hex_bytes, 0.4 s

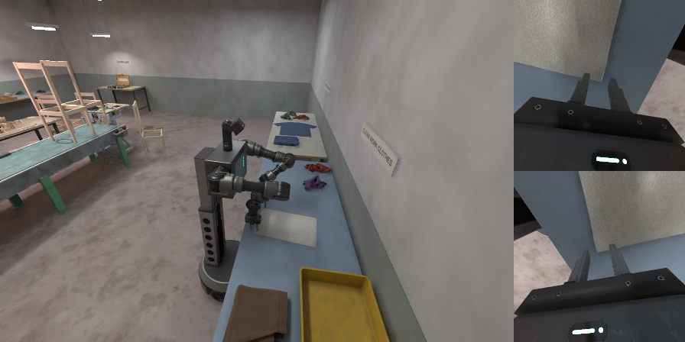R 3 1140 1124, 7 100 -2, 97 -7 -25, 36. L 71 1140 1379, 7 100 -2, -97 7 25, 34. Base. Camera 1180, 1 50 86, 100 -2 0

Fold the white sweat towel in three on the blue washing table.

8027E5894800800800B328048208987F87F97FDAFE800800800
